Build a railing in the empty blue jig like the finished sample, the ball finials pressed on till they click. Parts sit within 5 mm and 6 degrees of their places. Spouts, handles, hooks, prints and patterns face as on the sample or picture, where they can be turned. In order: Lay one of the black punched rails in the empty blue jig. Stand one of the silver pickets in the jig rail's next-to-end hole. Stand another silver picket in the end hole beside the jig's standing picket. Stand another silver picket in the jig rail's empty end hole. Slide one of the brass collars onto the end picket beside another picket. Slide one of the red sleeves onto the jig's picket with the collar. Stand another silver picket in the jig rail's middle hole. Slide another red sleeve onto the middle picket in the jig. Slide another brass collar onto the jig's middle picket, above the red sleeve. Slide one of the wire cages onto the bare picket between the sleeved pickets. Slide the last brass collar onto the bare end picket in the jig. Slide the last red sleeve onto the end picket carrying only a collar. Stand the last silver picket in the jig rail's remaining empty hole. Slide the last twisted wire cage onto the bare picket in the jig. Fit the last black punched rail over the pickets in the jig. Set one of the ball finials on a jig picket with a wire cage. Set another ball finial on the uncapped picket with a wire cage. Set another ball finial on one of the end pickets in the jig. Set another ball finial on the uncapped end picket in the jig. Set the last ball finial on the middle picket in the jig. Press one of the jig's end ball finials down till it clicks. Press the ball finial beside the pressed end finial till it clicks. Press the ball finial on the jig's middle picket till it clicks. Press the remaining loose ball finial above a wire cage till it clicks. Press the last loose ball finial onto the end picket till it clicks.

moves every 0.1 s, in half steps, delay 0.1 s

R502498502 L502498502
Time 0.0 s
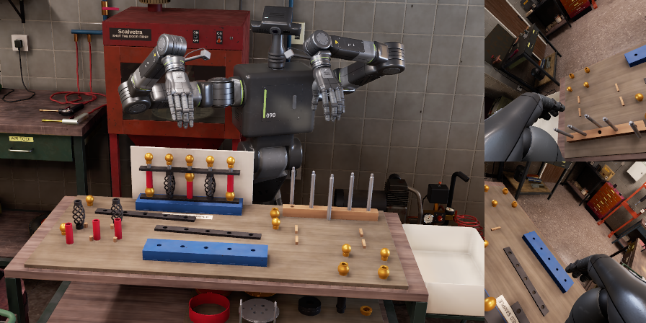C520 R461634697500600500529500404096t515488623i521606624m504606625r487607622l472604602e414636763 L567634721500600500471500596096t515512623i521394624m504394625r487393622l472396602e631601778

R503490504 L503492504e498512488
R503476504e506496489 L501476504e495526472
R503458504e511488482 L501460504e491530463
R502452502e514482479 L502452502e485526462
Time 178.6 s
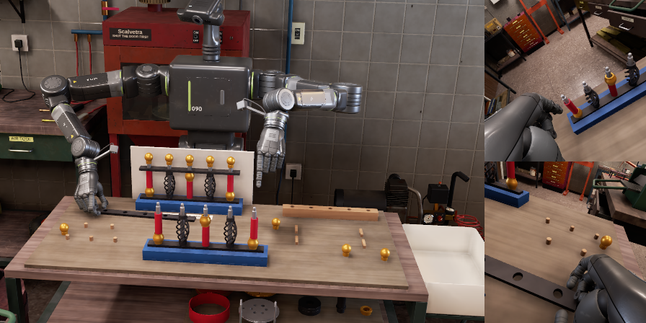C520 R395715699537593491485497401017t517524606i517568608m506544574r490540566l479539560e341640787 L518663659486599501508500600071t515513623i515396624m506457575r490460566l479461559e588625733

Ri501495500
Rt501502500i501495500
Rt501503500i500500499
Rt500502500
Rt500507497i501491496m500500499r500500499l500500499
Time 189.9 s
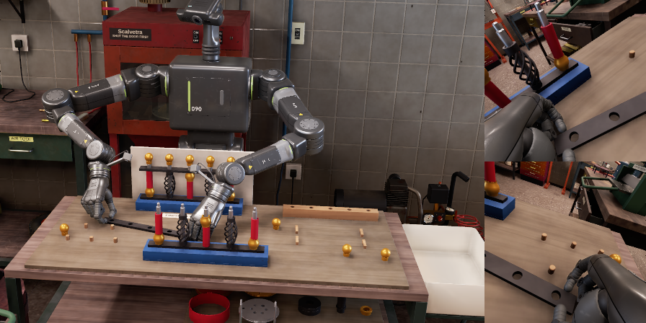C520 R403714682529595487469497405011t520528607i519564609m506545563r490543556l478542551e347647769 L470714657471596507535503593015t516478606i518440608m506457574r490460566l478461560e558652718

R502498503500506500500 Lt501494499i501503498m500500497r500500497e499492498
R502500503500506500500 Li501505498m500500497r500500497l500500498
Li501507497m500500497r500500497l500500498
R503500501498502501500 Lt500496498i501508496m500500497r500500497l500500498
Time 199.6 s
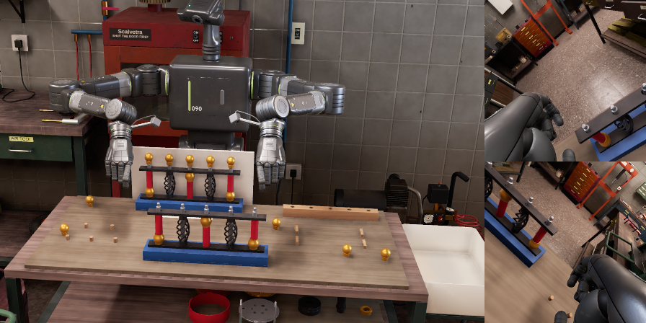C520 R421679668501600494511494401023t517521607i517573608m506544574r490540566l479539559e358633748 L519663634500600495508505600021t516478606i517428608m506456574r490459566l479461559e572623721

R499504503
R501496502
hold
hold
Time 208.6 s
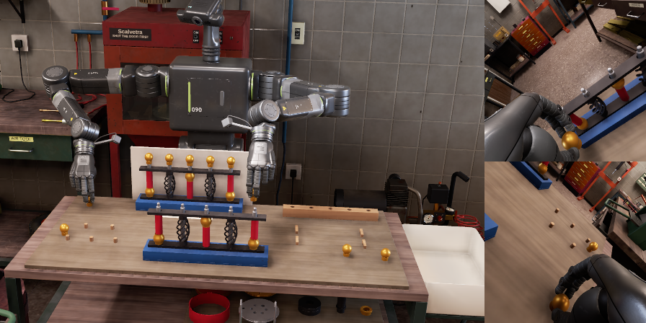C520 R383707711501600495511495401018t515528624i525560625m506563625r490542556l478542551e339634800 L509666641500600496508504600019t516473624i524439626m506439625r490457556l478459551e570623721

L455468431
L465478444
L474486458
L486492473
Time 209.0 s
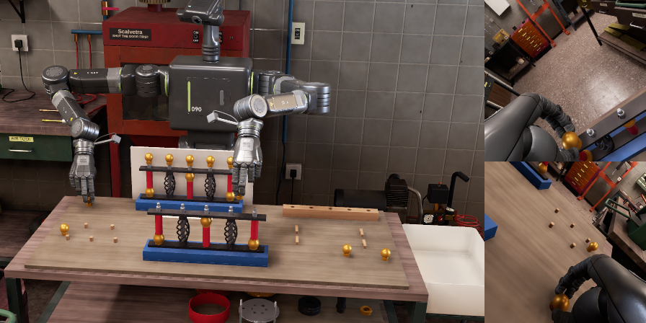C520 R383707710501600495511495401018t515528624i525560625m506563625r490542556l478542551e339634800 L502662630500600496508504600019t516473624i524439626m506439625r490457556l478459551e556621715

L495496489
L501498497
hold
hold
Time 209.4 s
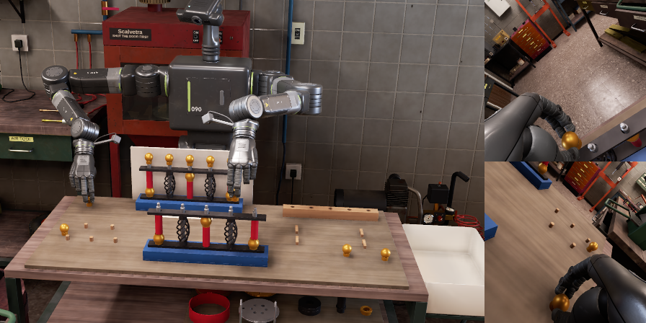C520 R383707711501600495511495401018t515528624i525560625m506563625r490542556l478542551e339634800 L500662627500600495508505600019t516473624i524439626m506439625r490457556l478459551e554622714

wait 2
L503496505
hold
L505496504
Rt502512497i498494498r500501500
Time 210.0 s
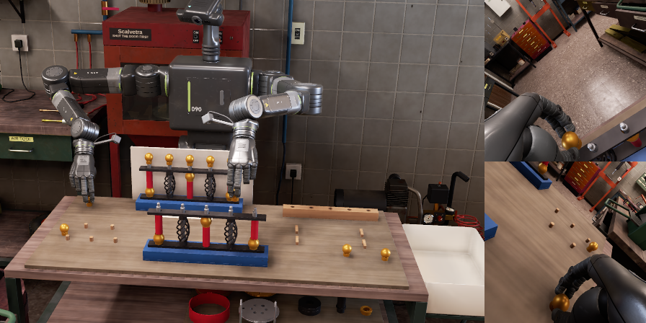C520 R383707711501600495511495401018t515528624i525560625m506563625r490542556l478542551e339634800 L500662627500600495508505600019t516473624i524439626m506439625r490457556l478459551e554622714

hold
hold
L496504505
L488510507
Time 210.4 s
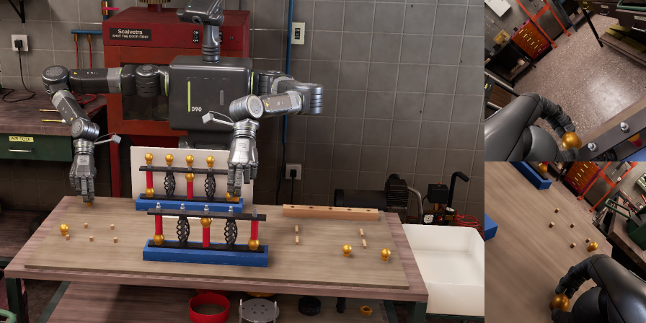C520 R383707711501600495511495401018t515528624i524560626m506563625r490543556l478542551e339634800 L501662627500600495508505600019t516473624i524439626m506439625r490457556l478459551e554622714

L485512510
L488510507
L496510505
L499512503
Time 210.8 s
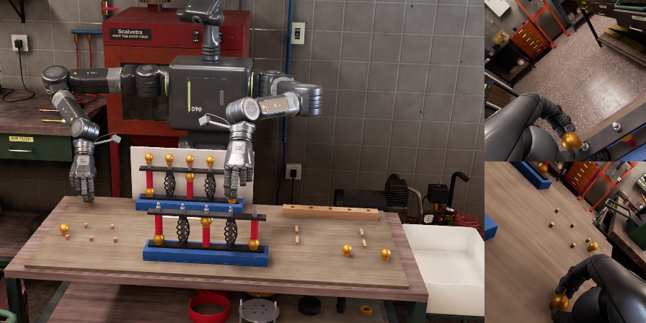C520 R383707711501600495511495401018t515528624i524560626m506563625r490543556l478542551e339634800 L498664628500600495508505600019t516473624i524439626m506439625r490457556l478459551e553623714

L501512502
L503512501
L504512502
L504512502
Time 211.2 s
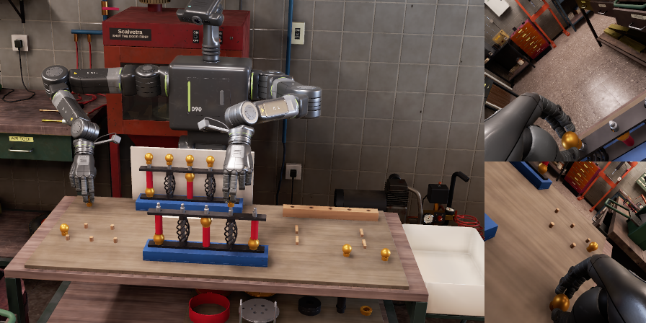C520 R383707711501600495511495401018t515528624i524560626m506563625r490543556l478542551e339634800 L498667628500600495508505600019t516473624i524439626m506439625r490457556l478459551e553624714

hold
hold
hold
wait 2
R503480501 Lt501494499i499504499m500502499
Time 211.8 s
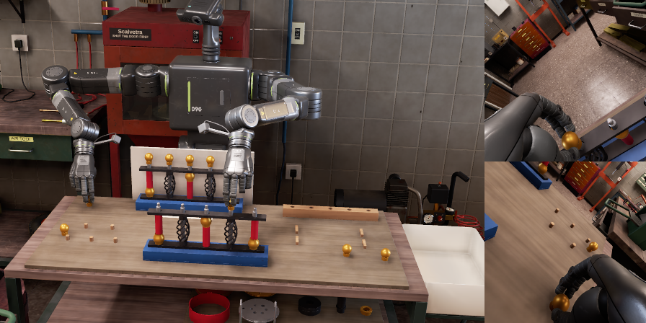C520 R383707711501600495511495401018t515528624i524560626m506563625r490543556l478542551e339634800 L498669628500600495508505600019t516473624i524439626m506439625r490457556l478459551e554625714

R504462500 Lt500501500i500501500m500501500
R515440486 L502494503i500499500m500499500
R531430474 L502490503t500501500i500498500m500498500
R550424452 L504476502t500501500i500497500m500497500
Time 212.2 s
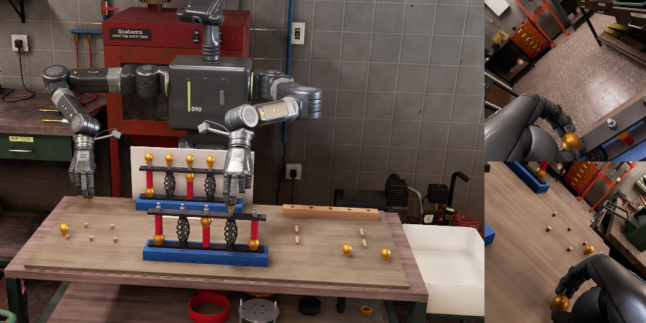C520 R384700709501600495510495401019t516528624i524560626m506563625r490543556l478542551e339633799 L498668629500600495508505600022t515475625i524438626m506438625r490457556l478459551e554625714

R563424439e507496413 L507462500t500502500i500497500m500497500e497476502
R573428428 L524454501t500507500i500489500m500491500r500502503l500500502
R577432426 L549458503500498500500t500512500i500485499m500486500r500503504l500501503
R578438425 L583472505500494500500t500514500i500484499m500484500r500500505l501502506
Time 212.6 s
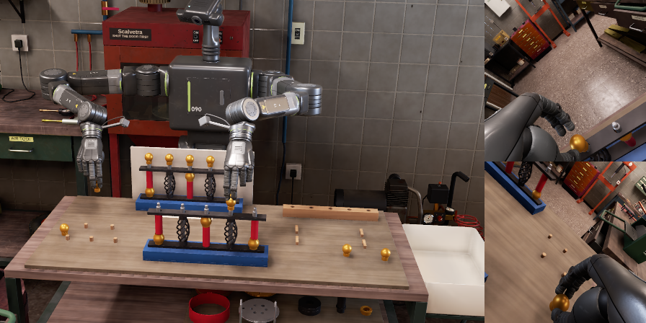C520 R398685695501600495511495401019t516528624i524560626m506563625r490543556l478542551e342633781 L501661628500600495507505600038t515481625i524428626m507428625r490459558l478459553e556621715

R580440424 L607484506500490500500t500508500r500501503
R581440421 L624500505500486500500r500500502l500500503
R581444421 L626512506500484500500r500500502l500500502e569506532
R582446420 L626522506500482500500r500499503l500500502e565508533
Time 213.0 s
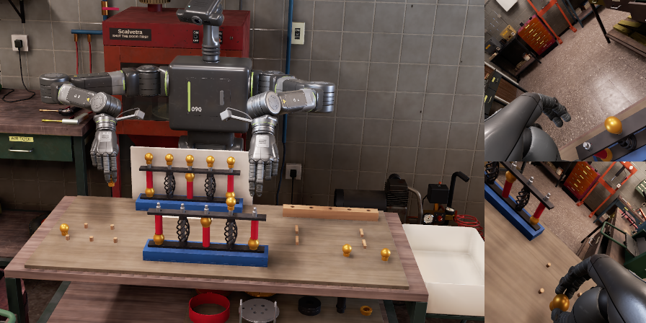C520 R411675682501600495511495401018t516528624i524560626m506563625r490543556l478542551e350630760 L520660629500600495500505600056t515489625i524418625m507418625r490459562l478460557e569622720

R582450420 L626524506500482500500r500500502e561510533
R582452420 L624530505500480500500r500500502e552514531
R581454419 L624534505500480500500
R581458419e589474419 L624538505502478499500r500501501
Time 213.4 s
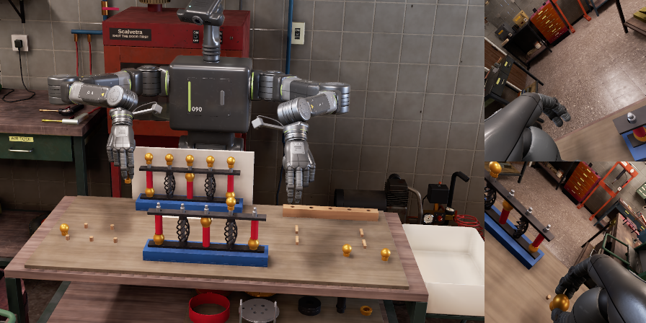C520 R426666666501600495511495401018t516528624i524560626m506563625r490543556l478542551e364626742 L543665629501600495488505599057t515489625i524418625m507417625r490459565l478461559e580624726

R583462418e596476426 L622538507500478500500r500501501
R583466418e603478431 L619540506500478500500
R584470415e612486435 L619544506500480500500
R583476418e616488444 L616546505500480500500
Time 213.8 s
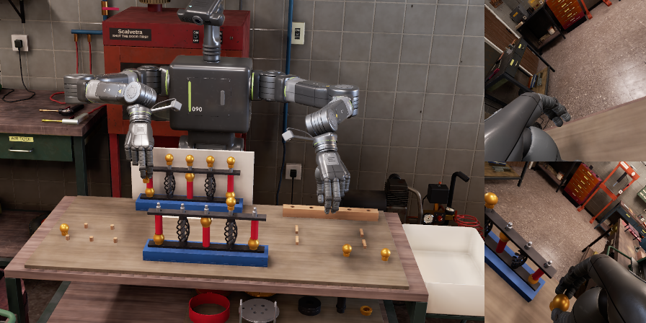C520 R442660650501600496511495401018t516528624i524560626m506563625r490543556l478542551e383621729 L567673630501600496474505596057t515489625i524418625m507417625r490460566l478461559e587628732

R580484420 L614548505499482498500
R569498429 L613552507499482498500
R556506439 L609552505499484498500
R539518457 L600554506500486500500
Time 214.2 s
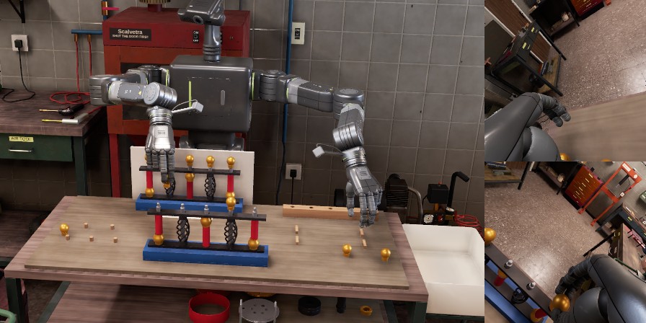C520 R458658635501600496511496401018t516528624i524560626m506563625r490543556l478542551e405621721 L589683630502600496463505593057t515489625i524418625m507417625r490460566l478461559e590632734

R524522474 L583556505500490500500
R507516489 L557550505499494498500
R499506498 L531540504
L512522504
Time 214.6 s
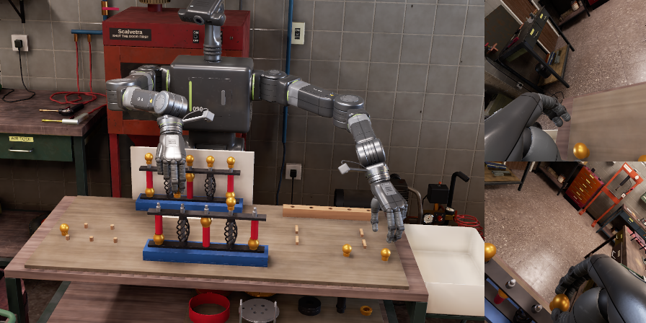C520 R462661630501600495511495401018t516528624i524560626m506563625r490543556l478542551e411623720 L604694631502600496457504590057t515489625i524418625m507417625r490460566l478461559e589638734

hold
hold
hold
hold
L497496502
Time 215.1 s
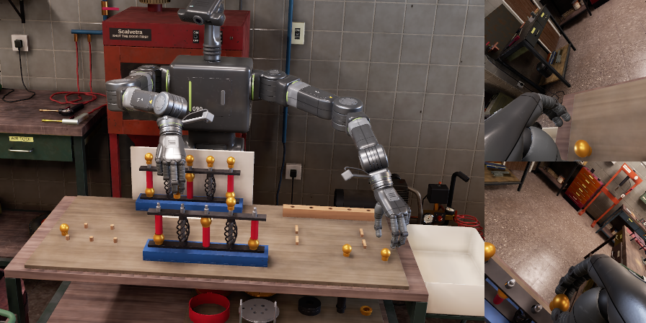C520 R462662630501600495511495401018t516528624i524560626m506563625r490543556l478542551e411623720 L605696631502600496457505590057t515489625i524418625m507417625r490460566l478461559e589638734

R496496505 L492496503
R494496506 L492494503
hold
hold
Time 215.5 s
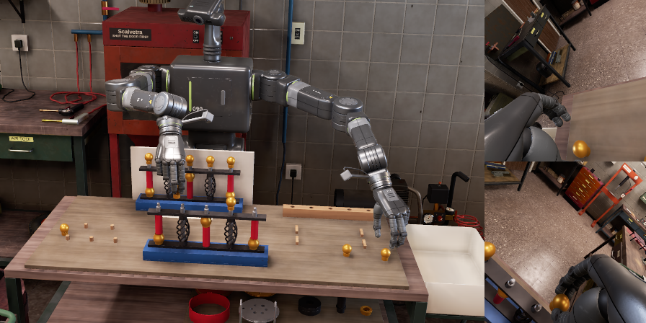C520 R462662630501600495510495401018t516528624i524560626m506563625r490543556l478542551e410623720 L605696631502600496457505590057t515489625i524418625m507417625r490460566l478461559e589638734

L498496504
hold
R500498504 L498500504t500497500i499504500m500503500
R509504506 L499510506t500495500i499505500m500505500
R516508507 L501524506i500505500m500505500
R520512509 L504536507t500496500i500505500m500505500
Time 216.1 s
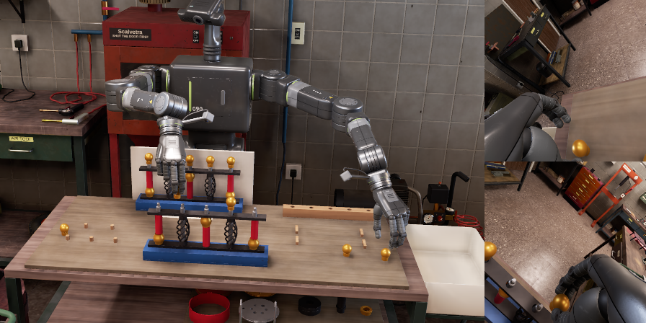C520 R463663631501600495511495401018t516528624i524560626m506563625r490543556l478542551e411624720 L605698631502600496457505590048t515485625i524422625m507422625r490460566l478461559e589639734

R516510507 L504540507t500496500i500505500m500505500
R509512506t500512497m500495499 L501536506t500496500i500505500m500505500
R502512503 L500526504t500496500i500504500m500505500
R498512504 L498514504t499495500i500504500m500505500
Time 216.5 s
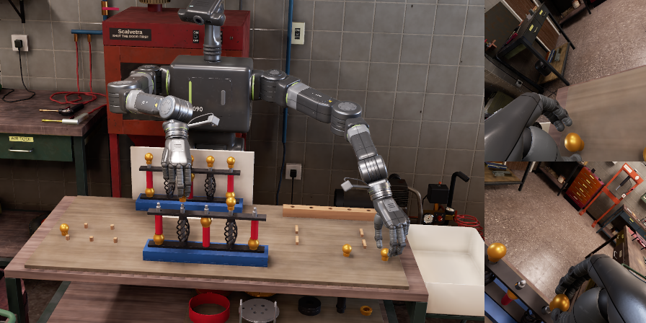C520 R466665631501600495511495401018t515528624i524560626m506563626r490543556l478542551e412625720 L606706632502600496457505590038t516481625i524428625m506428625r490460566l478461559e588643733

R498512504 Lt499495500i500504500m500505500
R498510504 Lt500495500i500504500m500505500
R498510504 Lt500495500i500504500m500505500
Lt500495500i500504500m500505500
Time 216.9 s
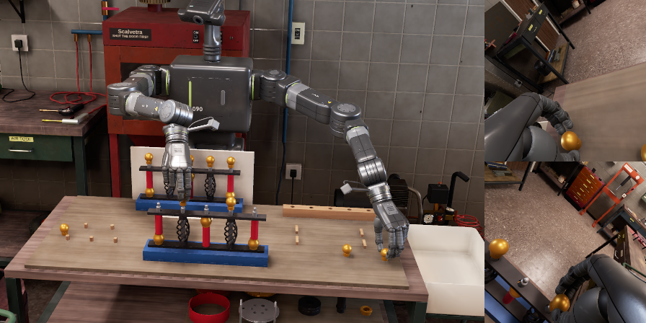C520 R466668631501600495511495401018t515528624i524560626m506563626r490543556l478542551e412626720 L606707632502600496457505590026t515475625i524433625m506434625r490460566l478461559e587643733

Lt500494500i500504500m500505500
Lt500499500i500504500m500505500
Li500504500m500500499
Lt500495499i500501500m500502499
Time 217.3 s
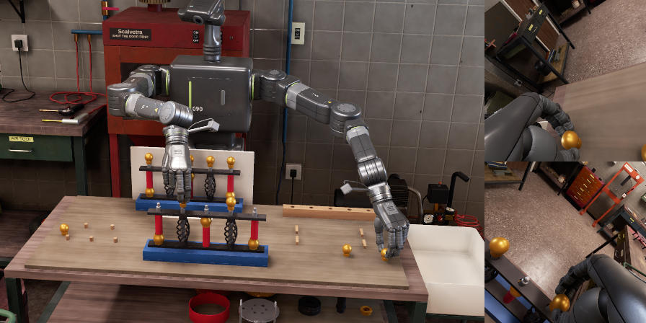C520 R466668631501600495511495401018t515528624i524560626m506563626r490543556l478542551e412627720 L606707632502600496457505590022t515474625i524437625m507437626r490460566l478461559e587643733

Lt501489498m500503499r500500499
Lt501485496i499502498m499506498r500500497l501500497
Lt501489497i499503499
Rt501512497i499494498m500495498 Lt500491498i499504499r500500497
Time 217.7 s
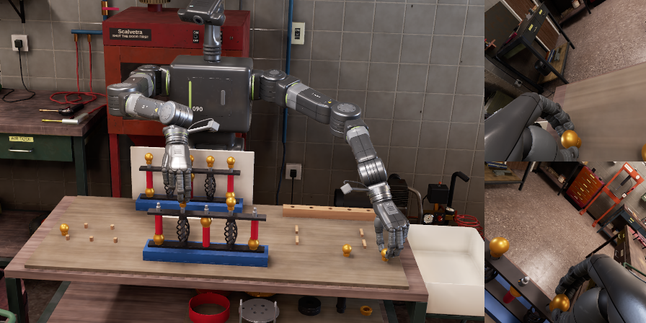C520 R466668631501600495511495401018t515528624i524560626m506563626r490543556l478542551e412627720 L606707632502600496457505590020t515471624i524436625m506437626r490460563l479460557e587643733

Rt501506499i500497499m500498499 L498484504m500506498r500500497l500500498
Rt500499500i500501500m500501500 L498468504l500500498e504480500
L487444501r500500497l500499498
R498494504t500498500i499502500m500502500 L468426501
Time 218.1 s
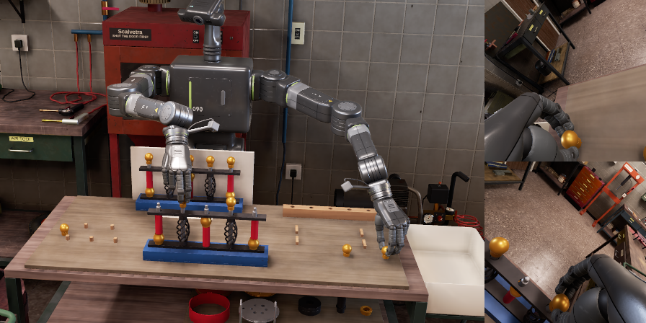C520 R466668631501600495511495401021t515526625i524561626m506564626r490543556l478542551e412627720 L606702632502600496457505590020t515471625i523436625m506437626r490460560l479460554e589640734

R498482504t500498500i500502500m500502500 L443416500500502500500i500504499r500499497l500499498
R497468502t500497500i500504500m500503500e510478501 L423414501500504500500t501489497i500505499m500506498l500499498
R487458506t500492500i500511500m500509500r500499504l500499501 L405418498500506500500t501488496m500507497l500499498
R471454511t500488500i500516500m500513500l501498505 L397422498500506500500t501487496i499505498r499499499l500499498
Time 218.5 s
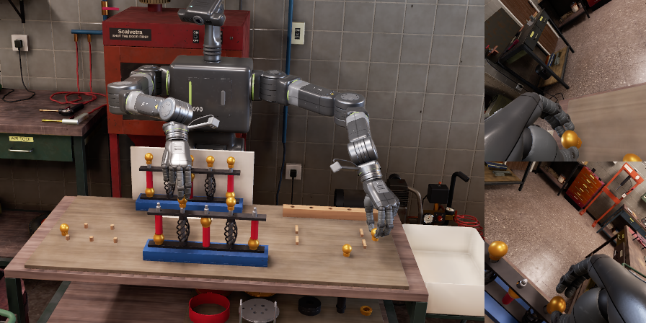C520 R465663631501600495511495401034t515521625i524569626m506571626r490542558l478541551e412623720 L590685631502600495459505591019t515471624i524437625m506437626r490459557l478459552e590633735

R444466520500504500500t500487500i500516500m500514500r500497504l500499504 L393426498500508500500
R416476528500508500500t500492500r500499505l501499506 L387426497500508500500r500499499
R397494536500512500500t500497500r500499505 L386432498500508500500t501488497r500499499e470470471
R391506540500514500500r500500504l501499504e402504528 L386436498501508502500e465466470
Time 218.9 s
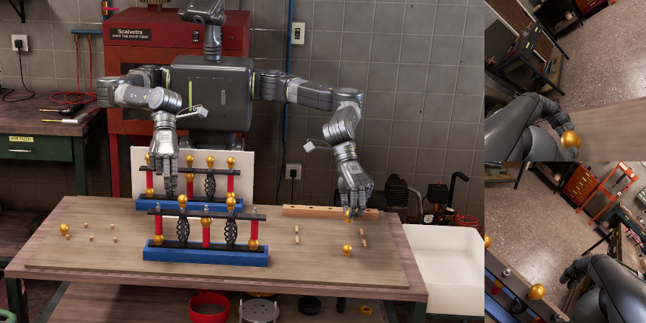C520 R452659635501600494506494400056t515511625i524582626m506582626r490540564l479539557e398622723 L572674630502600495463505593019t515471624i524437625m506437626r490458556l478458551e587628732

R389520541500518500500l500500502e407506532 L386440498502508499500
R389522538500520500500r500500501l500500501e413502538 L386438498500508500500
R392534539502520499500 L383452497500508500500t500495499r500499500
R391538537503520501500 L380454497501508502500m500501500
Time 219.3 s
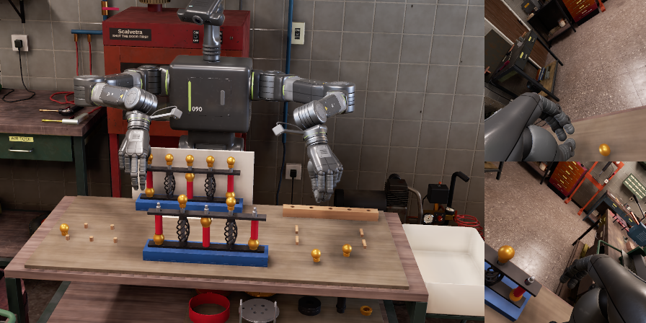C520 R431664642500600494494494400056t515511625i524582626m506582626r490540566l478539559e381623730 L551664630502600495468505595002t516460622i523441623m506444623r490458556l478458551e579622726

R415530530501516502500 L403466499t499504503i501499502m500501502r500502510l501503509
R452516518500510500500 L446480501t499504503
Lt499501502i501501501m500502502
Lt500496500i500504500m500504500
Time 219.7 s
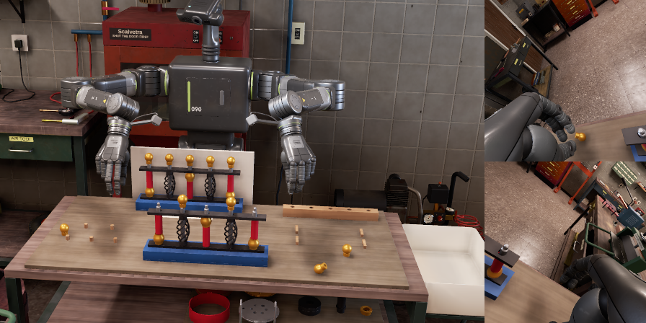C520 R420668646500600494486494401056t515511625i524582626m506582626r490540566l478539559e373626735 L538659629502600496470504595004t515462624i524441625m506445625r490460566l479461559e572620722

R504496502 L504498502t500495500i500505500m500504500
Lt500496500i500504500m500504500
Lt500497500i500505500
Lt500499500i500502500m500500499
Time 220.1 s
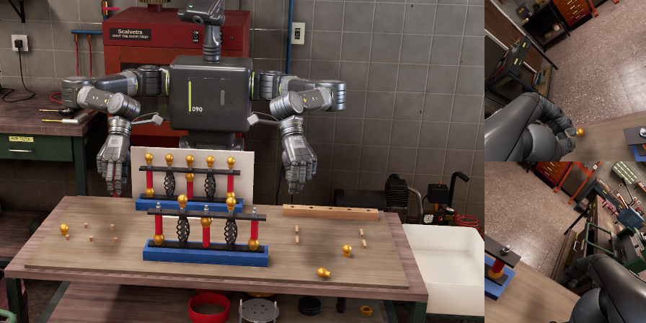C520 R420668646500600495486495401056t515511625i524582626m506582626r490540566l478539559e373626735 L538659629501600496470504595000t515458625i524446625m506449626r490460566l479461560e572620722

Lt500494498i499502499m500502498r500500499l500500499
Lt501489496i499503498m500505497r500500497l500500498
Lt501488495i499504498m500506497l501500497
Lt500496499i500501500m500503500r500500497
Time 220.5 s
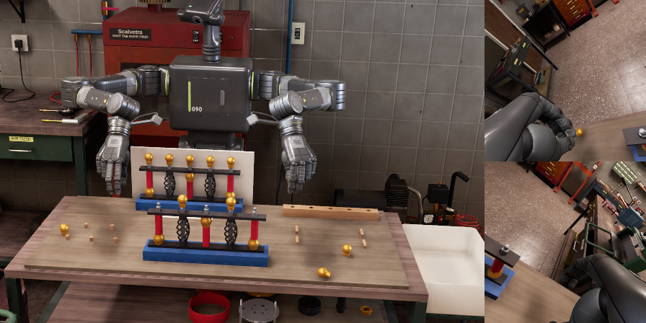C520 R420668646500600495486495401056t515511625i524582626m506582626r490540566l478539559e373626735 L538659629501600496470504595000t515456624i524447625m507449625r490460563l479461557e572620722

Lt500499500i500498501m499503499
Lt499511503i501486504m499508492
Lt500526504i499472504m498514475r500500501
Lt498542501i494463501m499510459r500500502l500500501
Lt500541498i492464496m501501462l500500502
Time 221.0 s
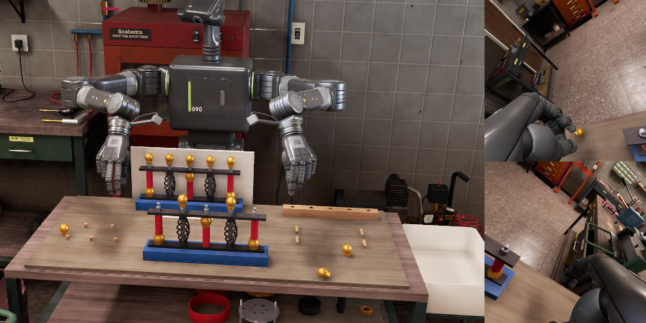C520 R420668646500600495486495401056t515511625i524582626m506582626r490540566l478539559e373626735 L538659629501600496470504595025t515481628i523420629m504463599r490460563l479461557e572620722

Lt501529496i494476495m501494476r500500502l500500503
Lt501517496i496487496m501495491r500500502l500500502
Lm500498497
hold
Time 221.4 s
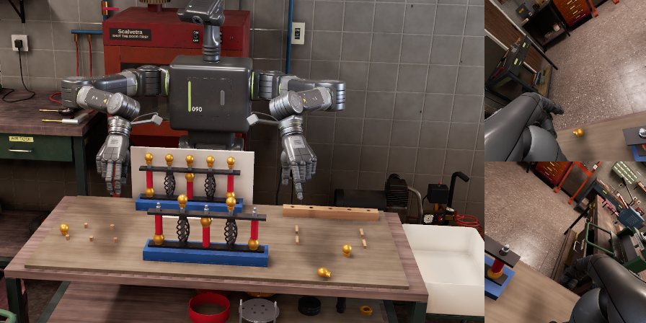C520 R420668646500600495486495401056t515511625i524582626m506582626r490540566l478539559e373626735 L538659629501600496470504595069t516510624i516396624m506457575r490460565l479461559e572620722

L501498502t499497501i499502501
L508502495500504496500t499491501i499508501
L518506484501508490500t500489501i500512501
L526516474498514482500t500488500i500513496
